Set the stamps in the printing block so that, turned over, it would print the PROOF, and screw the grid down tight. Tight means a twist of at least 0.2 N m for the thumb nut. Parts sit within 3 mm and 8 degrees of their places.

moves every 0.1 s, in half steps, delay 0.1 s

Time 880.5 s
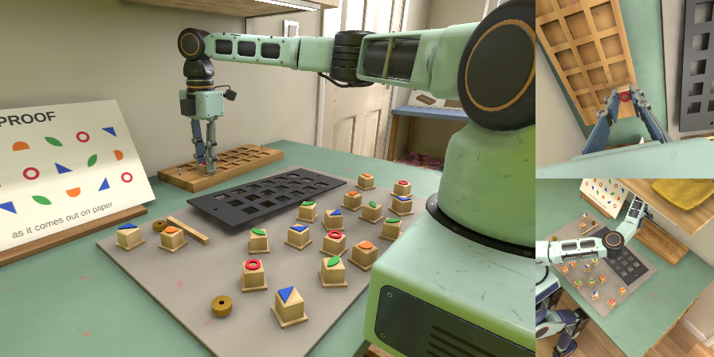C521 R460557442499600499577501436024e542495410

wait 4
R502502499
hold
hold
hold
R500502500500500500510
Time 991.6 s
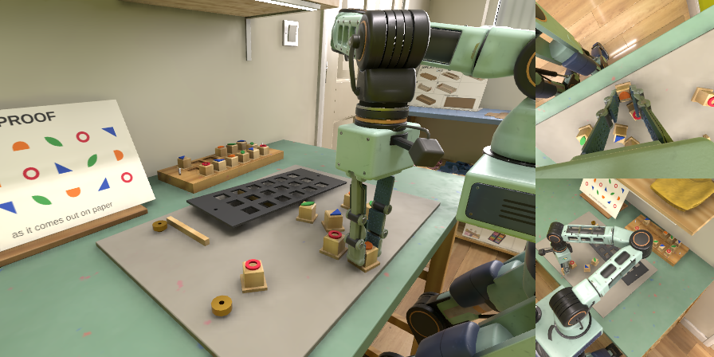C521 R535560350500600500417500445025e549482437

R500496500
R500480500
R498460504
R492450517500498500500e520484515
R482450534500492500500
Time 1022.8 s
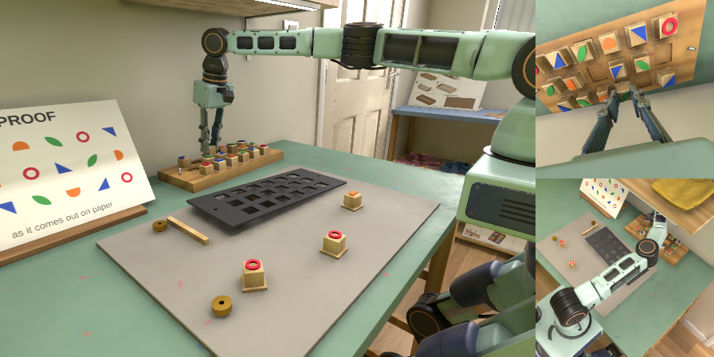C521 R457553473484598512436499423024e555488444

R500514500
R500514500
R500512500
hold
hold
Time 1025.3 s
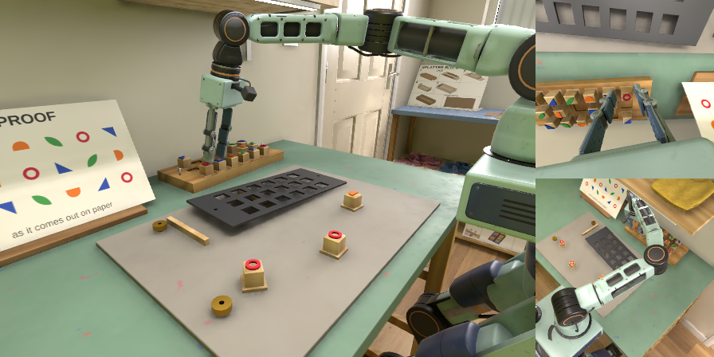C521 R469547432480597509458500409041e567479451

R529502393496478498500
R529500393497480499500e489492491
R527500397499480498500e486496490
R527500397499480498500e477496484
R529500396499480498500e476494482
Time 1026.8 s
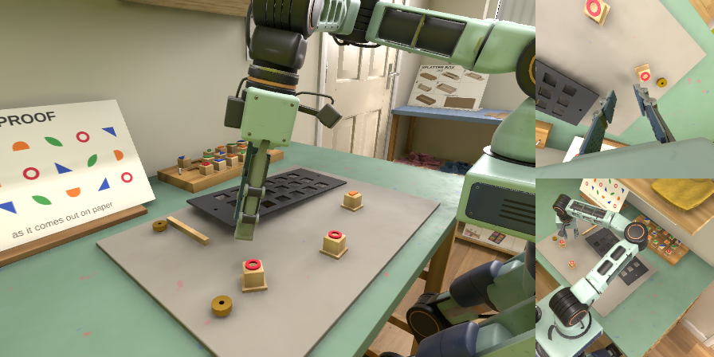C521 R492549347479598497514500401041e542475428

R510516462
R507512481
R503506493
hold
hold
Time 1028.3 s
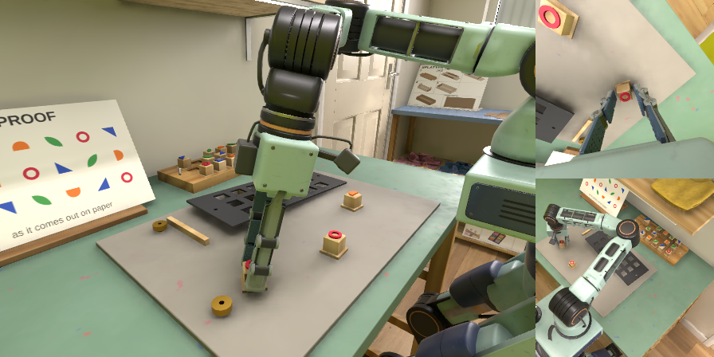C521 R494559339479598496516500401039e539480424

hold
hold
hold
hold
R500496500
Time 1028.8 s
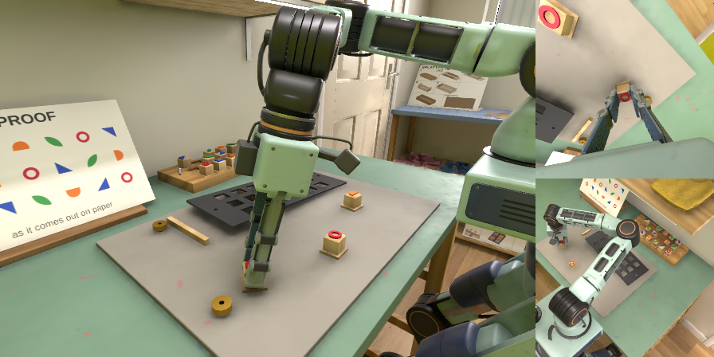C521 R494559339479598496516500401024e539480424

R498478501
R498460504
R495450518502502499500e512480511
R489450537502504499500
R476464564499510498500
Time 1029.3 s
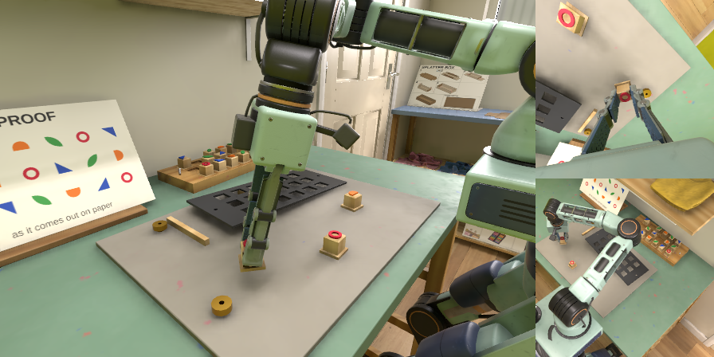C521 R493549343479598497515500401024e542475427

R469482586500516500500e539496546
R465494598500520500500e540504548
R464500601500522500500e540504545
R462500605500522500500e540502541
R462500605503522501500e536504536
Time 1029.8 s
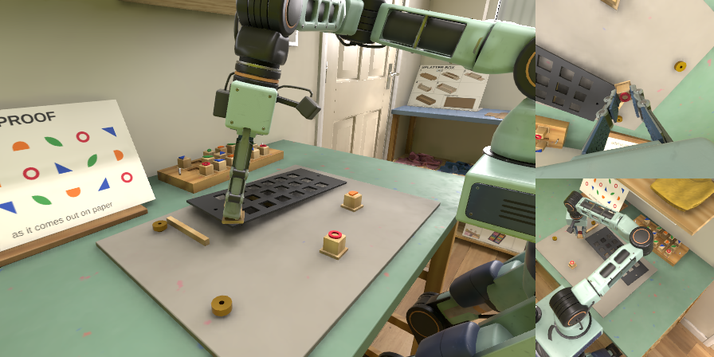C521 R484547370479598500497499400024e553475439

R463500602503522501500e529506529
R463500602501522502500e526506524
R462500605501524502500e525508522
R464500604501522502500
R463500602500522500500
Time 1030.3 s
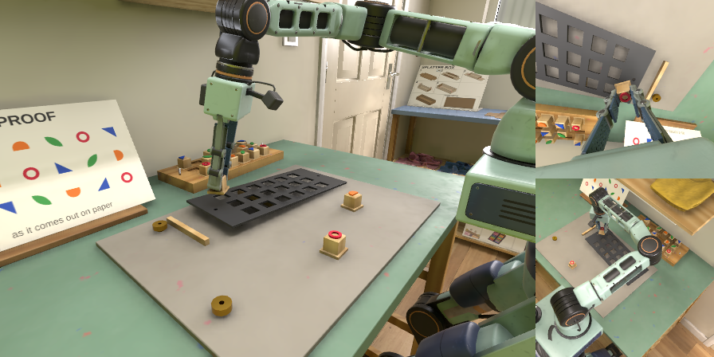C521 R474547398479598504476499403024e560477446

R463500602500522500500e511506509
R464500601503522501500e504512507
R463500602503522501500e499512503
R463498602501522502500e497506499
R463500602501522502500e492508496
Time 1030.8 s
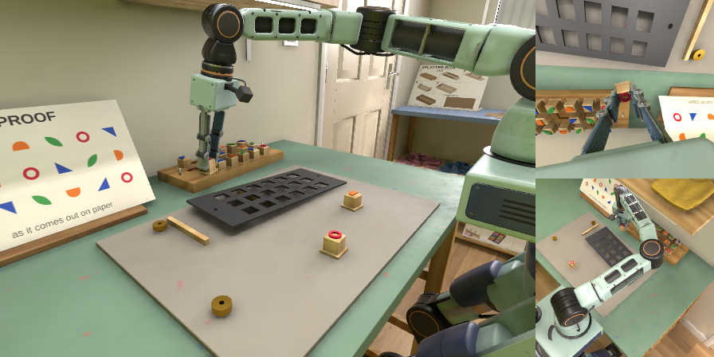C521 R464547427482598508456499410024e561480447

R463500602503522501500e486510490
R463500602503520501500e477508484
R462500601502520503500e473512482
R464498597502520503500e463512474
R469500583503514501500e462512468
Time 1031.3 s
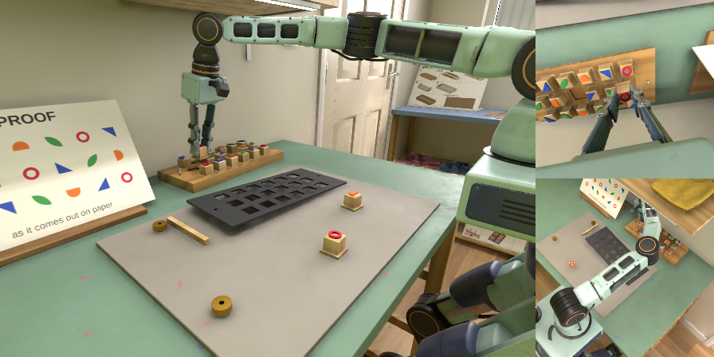C521 R454547455483598511439498421024e553483442

R475500563503508501500e466512467
R482504538504504502500e477508480
R491508518e491510494
R494514506e500508500
R498522501e499510503
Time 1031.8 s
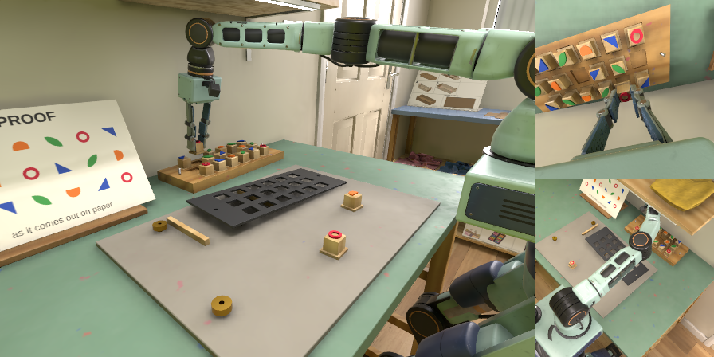C521 R450549464483598513436499423024e548486437

R499522498
R500516500
R500508500
hold
hold
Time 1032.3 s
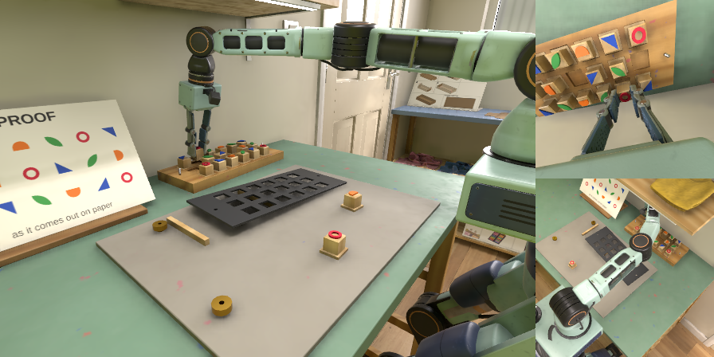C521 R450553464483598513436499423024e548488438

hold
R502504499
R502510499
R502516499
R500516500
R500512500
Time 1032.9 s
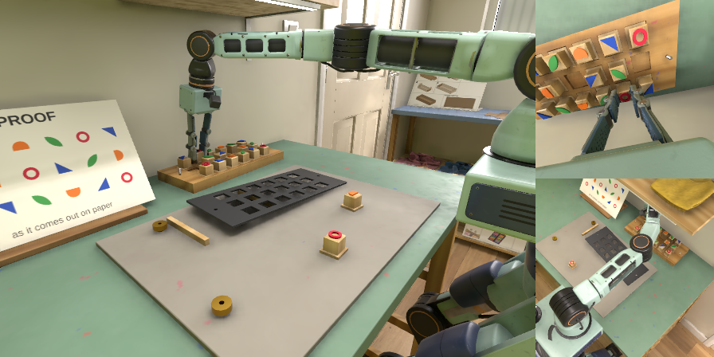C521 R450556464483598513436499423024e548489438

R499510498
hold
hold
R500502500
R500496500
hold
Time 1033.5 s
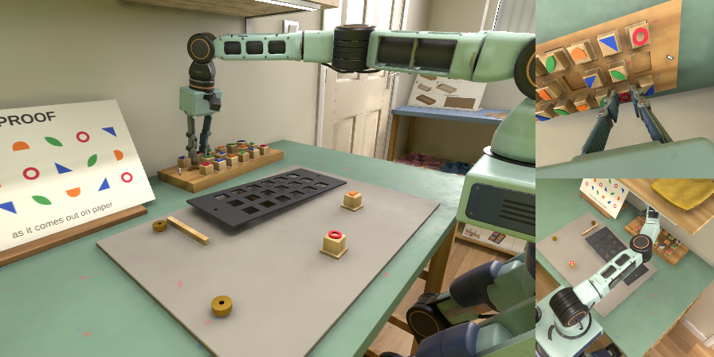C521 R450556464483598513436499423024e548489438

hold
R500504500
R500506500
R500508500
R500510500
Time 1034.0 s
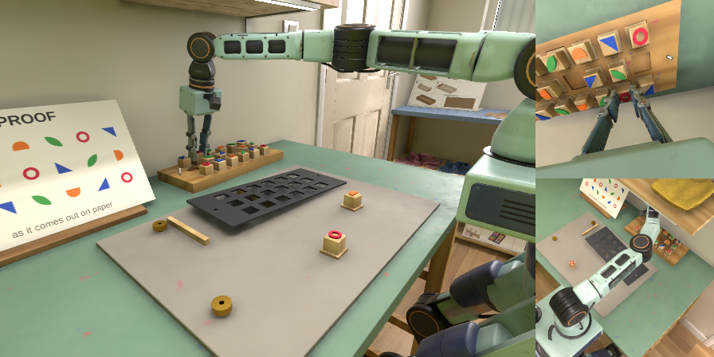C521 R450556464483598513436499423024e548489439

hold
hold
R500500500500500500510
R500500500500500500508
hold
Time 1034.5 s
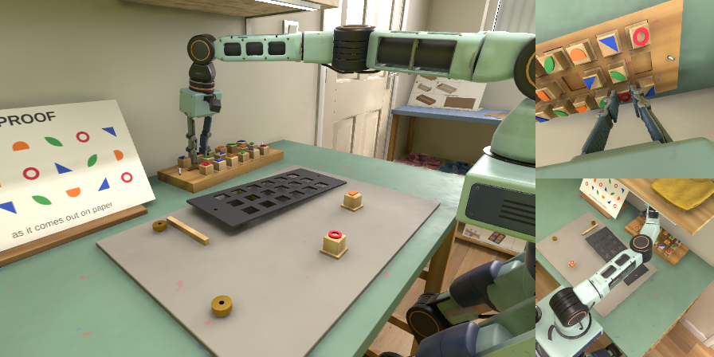C521 R450557464483598513436499423032e548489439

hold
R500498500
R499488498
R499474498
R500468500
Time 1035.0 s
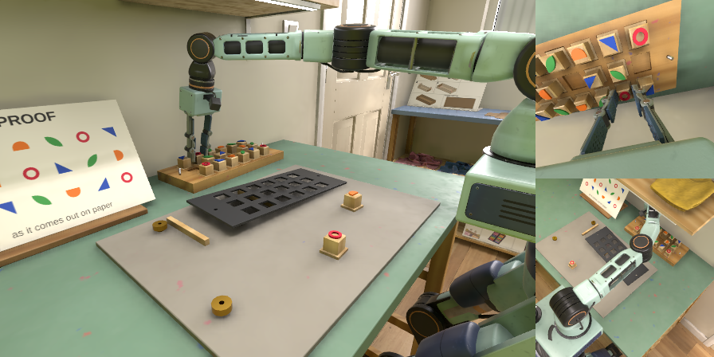C521 R450554464483598513436499423033e548488438

R501468502
R508478494499498498500
R519488485499496498508e521496520
R543496471498486497500e549496544
R566500455496474493500e569490555
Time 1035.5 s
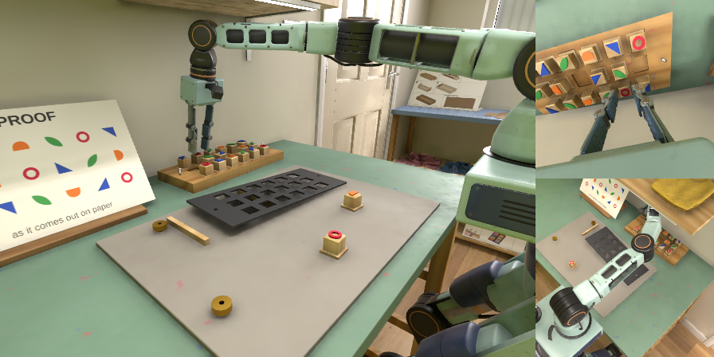C521 R455549460484598511440500420039e554485443

R581500448494466492500e575486553
R586502442493460490500e570490547
R588502441494458487500e563492537
R587502439494458487500e553494529
R587502436494458484500e546496522
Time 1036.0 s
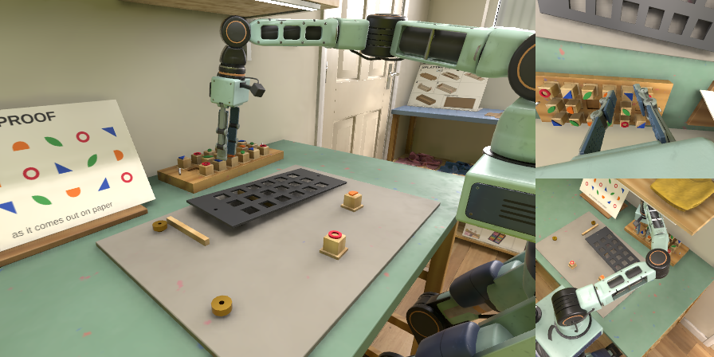C521 R478549445489599504473500404041e573482455

R588502438496458483500e538498518
R588500438496458483500e536494514
R587500439497460485500e531490510
R589500435499458484500e527490508
R587500436500458486500e524492508
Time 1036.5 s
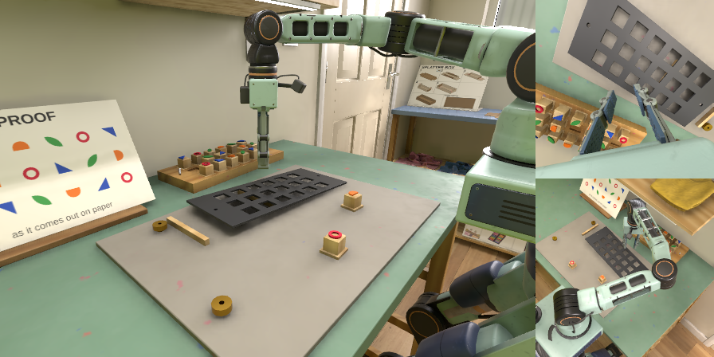C521 R501549428501600501511501401041e583480459

R590500437501458487500e523492506
R588500438501458490500e522492504
R590500437501458490500e523496506
R588500438500458493500e522494504
R587504439499460496500e525494505
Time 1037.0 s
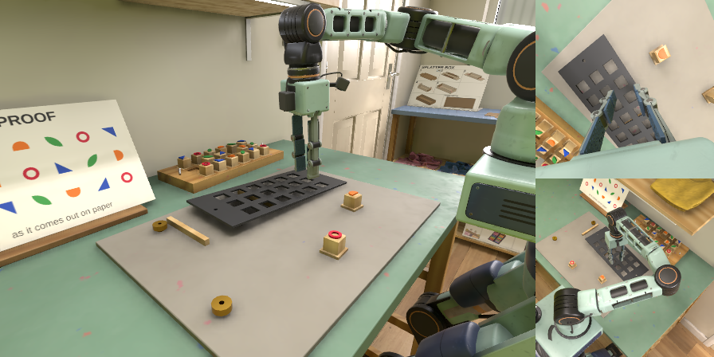C521 R526549411507600506549502413041e591477461

R585504440499464496500e521500505
R574508448498472497500e515504504
R557512459498484497500e507506503
R535512474498494497500
R517508486
